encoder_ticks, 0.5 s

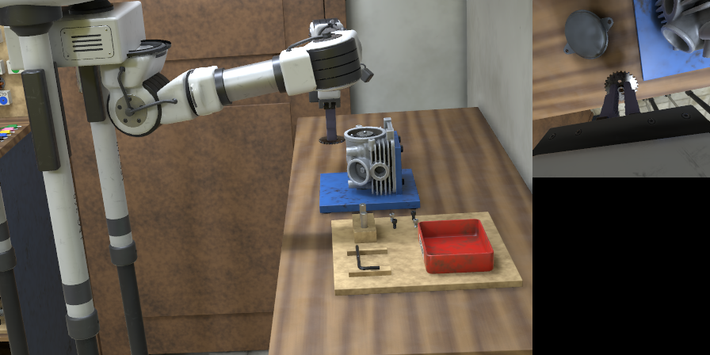R joints 9 99 -90 108 99 -87 98, 577 338 95, 0 0 -100, 1 -100 0, 11. Torso joints 642. Base. Camera 628 -1573 657, -10 94 -32, 99 8 -8
2153,3178,1023,3277,3173,1054,3164,11,642,0,0,2048

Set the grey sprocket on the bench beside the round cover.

2136,3117,945,3277,3090,1112,3180,0,642,0,0,2048
